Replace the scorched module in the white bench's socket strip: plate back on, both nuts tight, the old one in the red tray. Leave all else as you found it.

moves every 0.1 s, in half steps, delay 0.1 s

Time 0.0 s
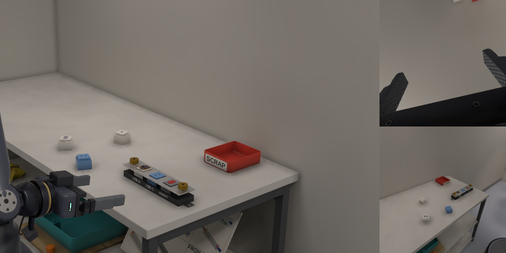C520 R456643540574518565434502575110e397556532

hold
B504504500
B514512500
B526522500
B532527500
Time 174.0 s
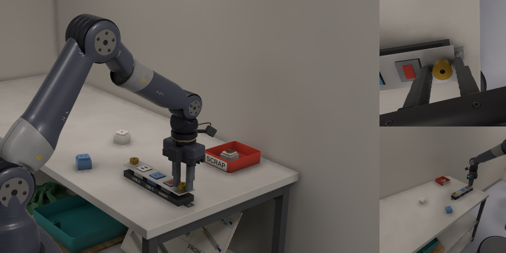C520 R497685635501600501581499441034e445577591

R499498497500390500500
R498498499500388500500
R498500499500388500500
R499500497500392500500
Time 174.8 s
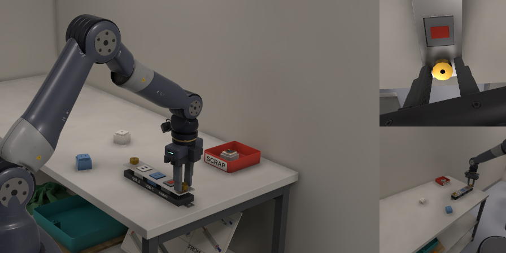C520 R497685635501600501551499586034e445577591

R499498497500390500500
R499500497500390500500
R498498499500408500466
R498498499500482500500
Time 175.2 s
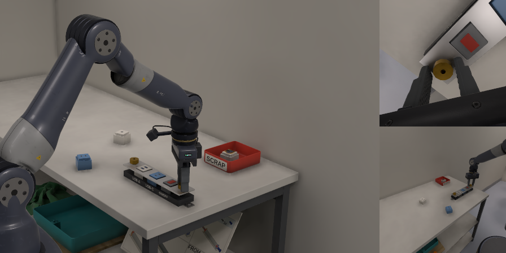C520 R497685635501600500481500598034e445577591

R499498497500564500500
R499498497500604500500
R499498497500610500500
R499498497501608498500
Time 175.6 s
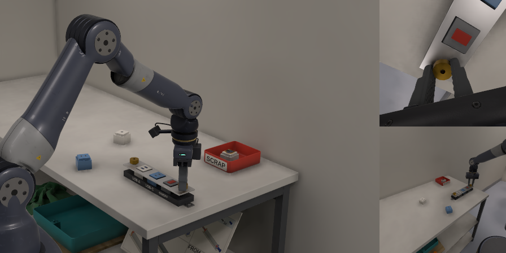C520 R497685635501600500518499598024e445577591

R499498497501608498500
R499498497500612500500
R499498497500610500500
R499498497500612500500
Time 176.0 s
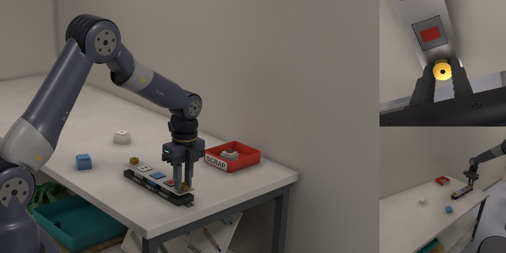C520 R497685635501600501585499553024e445577591

R499498497500610500500
R499498497500610500500
R499498497500610500500
R499498497500610500500
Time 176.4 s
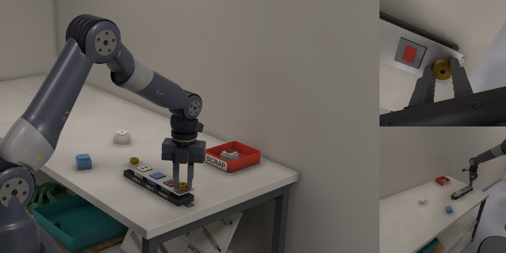C520 R497685635501600501596499473024e445577591

R499498497500610500500
R499498497500612500500
R499498497500610500500
R499498497500612500500
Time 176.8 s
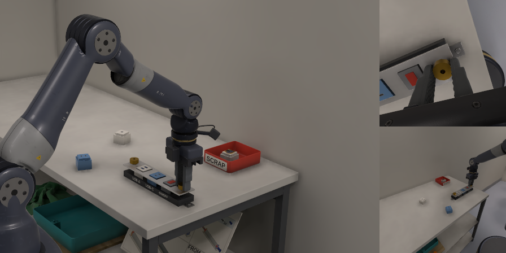C520 R497685635501600501555500416024e445577591

R499498497500610500500
R499498497500608500500
R499498497500610500500
R499498497500610500500
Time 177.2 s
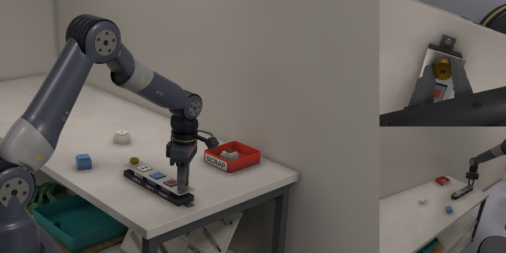C520 R497685635501600501465501406024e445577591

R499498497500610500500
R499498497500608500500
R499498497500610500500
R499498497500612500500
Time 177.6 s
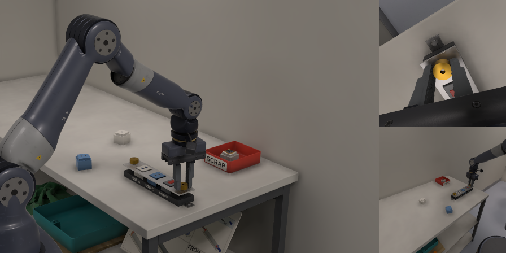C520 R497685635501600501407501462024e445577591

R499498497500612500500
R499498497500612500500
R499498497500462500500
R499498497500414500500
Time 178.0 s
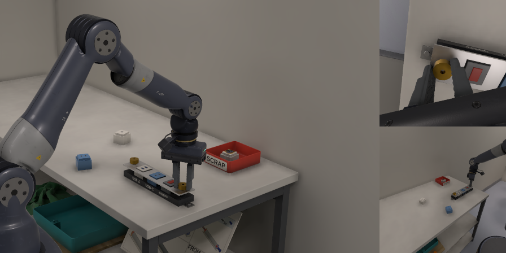C520 R497685635501600501405501532024e445577591

hold
hold
hold
R498498499500506500500
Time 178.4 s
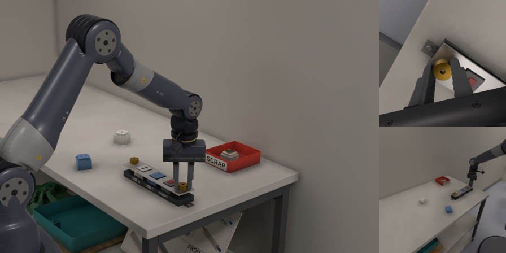C520 R497685635501600501400501497024e445577591

R498498499500512500500
R498498499500516500500
R498498499500514500500
hold
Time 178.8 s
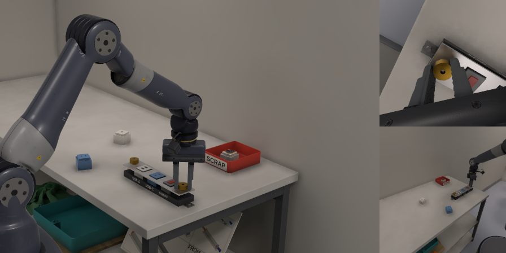C520 R497685635501600501400501504024e445577591

R498498499500506500500
hold
hold
R499498497500502500514
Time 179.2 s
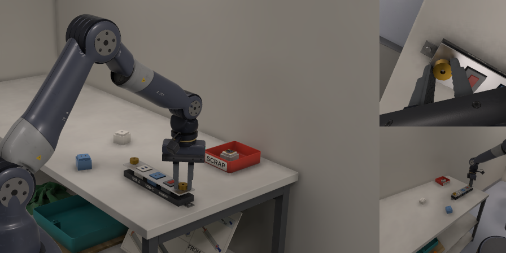C520 R497685635501600500400501506024e445577591

hold
hold
hold
R500496500
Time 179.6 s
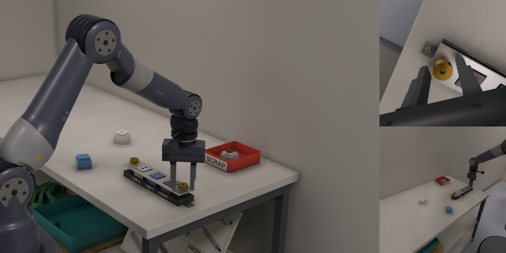C520 R497685635501600500400501507038e445577591

R498480499499498497500
R496460495497490494540
R489450487490470481540
R483452481482448470537
